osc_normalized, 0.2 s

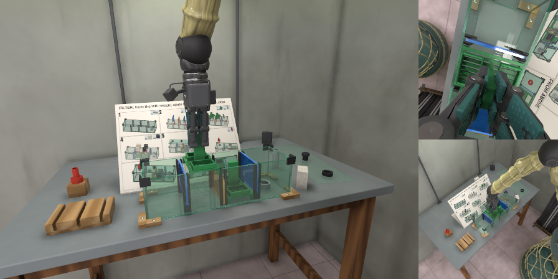R 569 -391 183, 0 0 -100, 59 -81 0, 11. Base. Camera 337 138 341, 34 -90 -27, -94 -34 -3

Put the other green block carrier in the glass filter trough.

[-0.001, 0.000, -0.104, 0.000, 0.000, 0.000, 1.00, 0.000, 0.000, 0.000]
